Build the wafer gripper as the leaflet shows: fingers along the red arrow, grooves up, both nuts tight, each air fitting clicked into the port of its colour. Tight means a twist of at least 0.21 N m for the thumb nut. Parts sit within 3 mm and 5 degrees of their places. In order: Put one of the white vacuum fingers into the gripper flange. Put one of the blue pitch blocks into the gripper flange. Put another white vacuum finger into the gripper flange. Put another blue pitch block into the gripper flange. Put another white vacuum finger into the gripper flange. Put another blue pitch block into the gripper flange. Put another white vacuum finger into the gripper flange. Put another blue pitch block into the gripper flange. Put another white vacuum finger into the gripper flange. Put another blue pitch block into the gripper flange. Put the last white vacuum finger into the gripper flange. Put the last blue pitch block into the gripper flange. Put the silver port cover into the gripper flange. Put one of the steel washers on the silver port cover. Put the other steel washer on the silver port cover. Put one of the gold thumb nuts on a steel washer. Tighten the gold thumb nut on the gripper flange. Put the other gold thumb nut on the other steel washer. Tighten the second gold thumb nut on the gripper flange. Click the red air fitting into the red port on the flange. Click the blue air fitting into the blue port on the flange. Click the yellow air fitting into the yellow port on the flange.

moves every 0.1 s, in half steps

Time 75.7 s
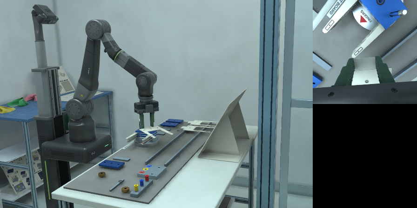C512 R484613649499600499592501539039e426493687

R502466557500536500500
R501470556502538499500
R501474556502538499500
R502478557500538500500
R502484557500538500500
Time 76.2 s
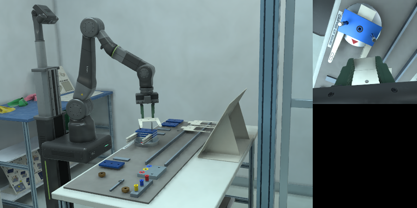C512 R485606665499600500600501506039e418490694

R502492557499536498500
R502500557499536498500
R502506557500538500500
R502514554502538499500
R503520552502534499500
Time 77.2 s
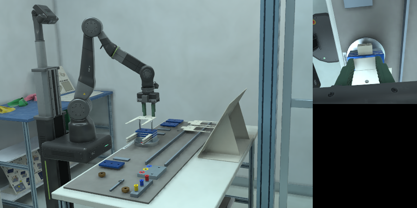C512 R486610686500600500591500458039e418490700

hold
hold
hold
R499498498
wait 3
R499502498
R497506500
R497512500
R498512501
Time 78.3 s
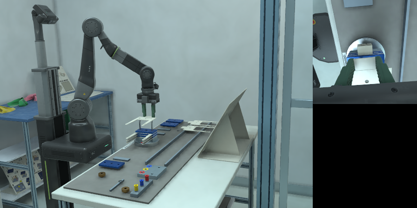C512 R486611686500600500591500458039e419490700

R500508500
hold
R497500500500500500500
hold
R499504498
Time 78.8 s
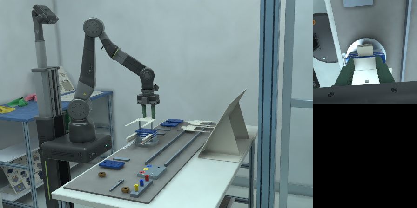C512 R486613686500600500591500458039e420491700

R500532500
R500560500
R500562500
R500544500500500500517
R499524498
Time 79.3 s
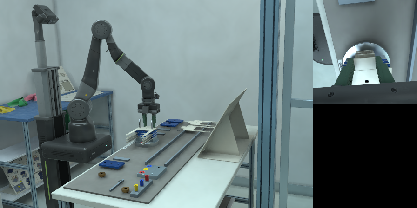C512 R486625686499600500591501458039e430494700

R499510498
R500502500
hold
R497500500
hold
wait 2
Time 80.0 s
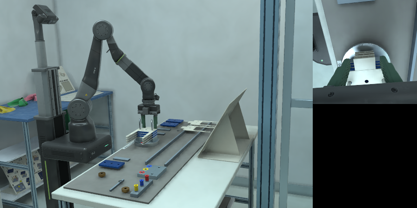C512 R486626686499600500591500458056e431494701

R505480516500490500516
R513464533500478500500
R519466546500470500500
R521478552500466500500
R525490554500464500500
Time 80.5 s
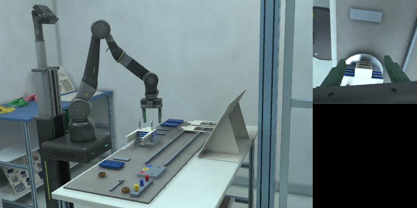C512 R490620696500600499598500480072e428493704

R524498552502462499500
R522504554502464499500
R522508554500464500500
R522512554500464500500
R522514554501464502500
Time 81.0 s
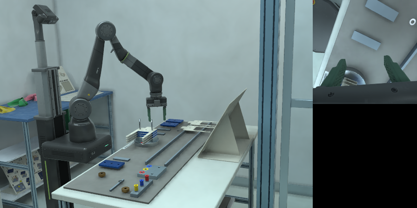C512 R497622711500600499599500514072e433495710

R521512552503464500500
R523512551502464499500
R522510554502464499500
R522510554500464500500
R522510554500464500500
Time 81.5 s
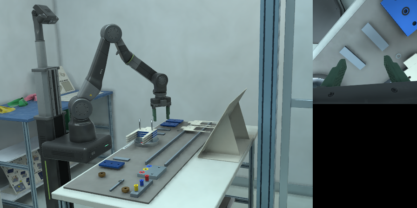C512 R503625725500600499589501546072e439499717

R521510552500464500500
R523510551502464499500
R523510551502464499500
R521508552501464502500
R522506554501464502500
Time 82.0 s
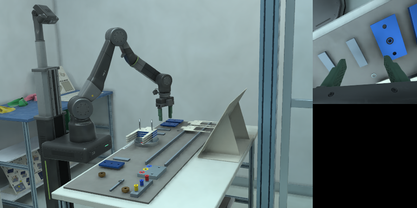C512 R509628740499600499568501573072e444504725

R522508554502464499500
R521508552502464499500
R520506548500466500500
R518504542500470500500
R511504527502482499500
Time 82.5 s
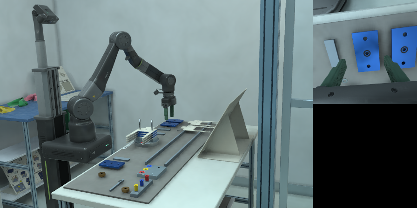C512 R515630753500600499543501590072e449509732

R502500509
hold
R499498498500500500500
hold
R497504500
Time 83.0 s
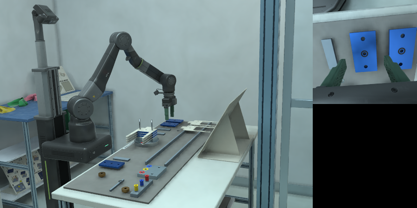C512 R515630753500600499543501590072e449510733

R496524498
R496546498
R497546500500498500500
R497534500500498500460
R498518497500500500460
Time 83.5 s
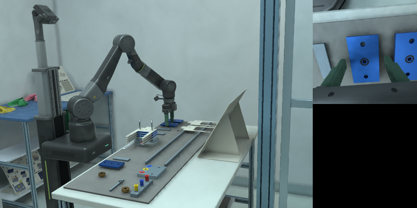C512 R515640753499600499542501591072e453514736

R498510497502500499460
hold
R497500500500500500460
R499498498500500500490
R500498500500500500490
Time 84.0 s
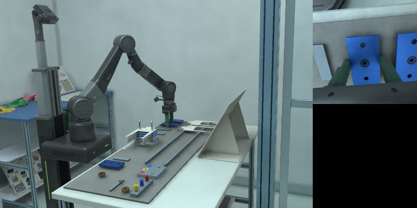C512 R515641753500600500542500591055e454514736

R499498498500500500490
R497498500
hold
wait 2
R493474488
R488450472
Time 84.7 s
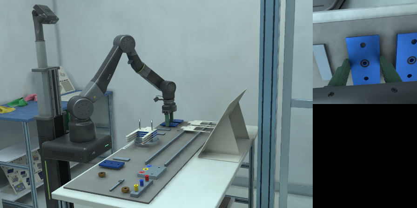C512 R514639752500600500542501591055e453513735

R476438448
R467440429
R461440416
R459442410
R458444408
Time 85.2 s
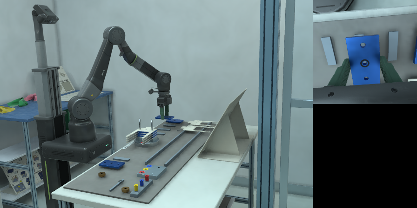C512 R506624734500600500542500591055e440501721

R456446407
R457450404
R455454403
R454458401
R454460401
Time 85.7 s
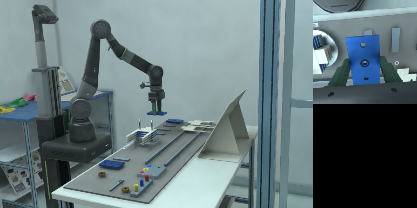C512 R495611708500600500542500591055e425492707

R456468400
R456478400
R459490407
R462498418
R469506433
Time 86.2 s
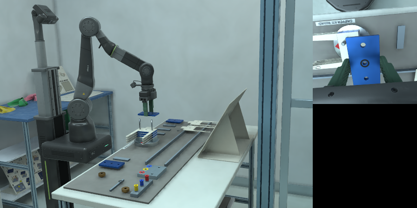C512 R484606684500600500542500591055e414489699

R478510446
R488508469
R494502489
hold
hold
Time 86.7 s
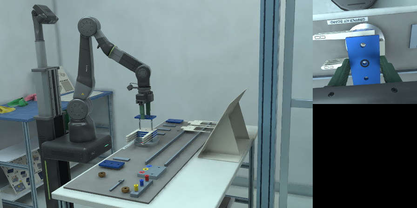C512 R481608676500600500542500591055e414489698

R500504500
R500510500
R500514500
R500514500
hold
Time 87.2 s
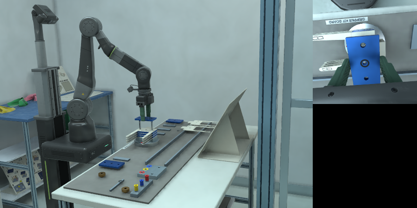C512 R482611676500600500542500591055e417490697

hold
hold
R497530500
R497560500
R499562498
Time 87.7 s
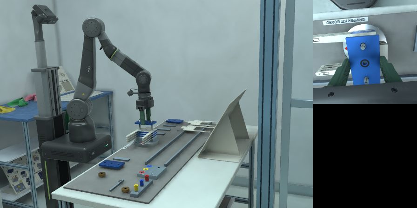C512 R481617676500600500542500591055e422491697

R500542500500500500513
R498522501
R500510500
R499502498
hold
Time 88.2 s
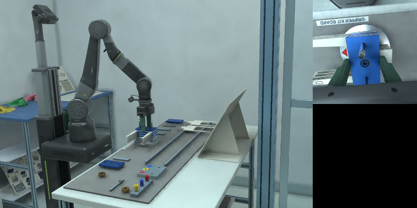C512 R481624676499600500542501591055e428493697

hold
hold
R498500501
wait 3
R500472500500500500496
R504444505
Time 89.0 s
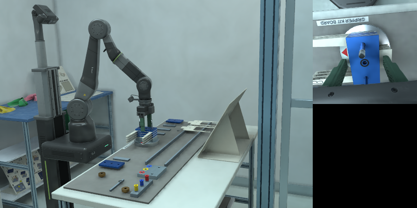C512 R482622676499600500542501591068e426493697

R512424516
R527422527
R549446548500500500500
R566478567
R576510575
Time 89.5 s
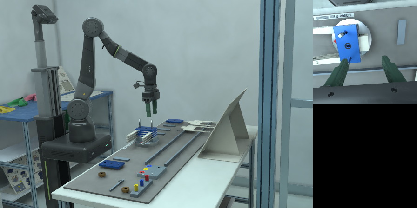C512 R491607686500600499542501591064e421491700

R576530573
R575540571
R573540572
R573540572
R572542571
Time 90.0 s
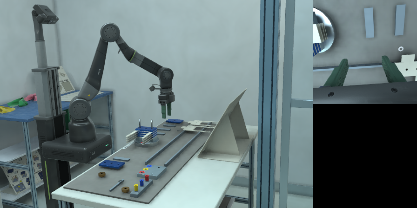C512 R512616706499600499542501591064e440499709

R572542571
R569540568
R561536561
R554532554
R543526545
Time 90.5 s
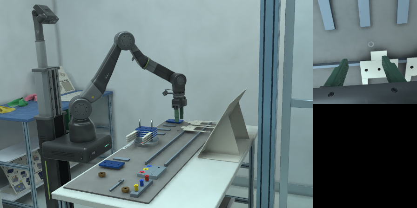C512 R529627723499600499542501591064e457511719

R535520534
R519510518
R505502506
hold
hold
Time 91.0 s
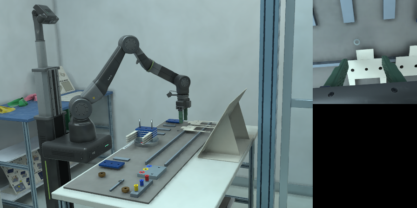C512 R534630728500600499542501591064e461515722

hold
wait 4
R496522498500502500500
R496546498
R497550500
R497534500500500500460
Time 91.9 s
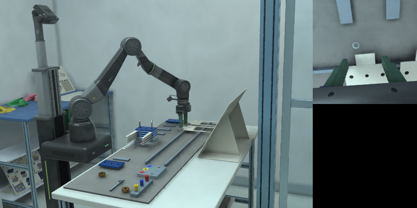C512 R534637728499600499543501590064e464518723

R497518500502500499460
R497508500502500499460
hold
R497500500500500500460
R499498498499500498460
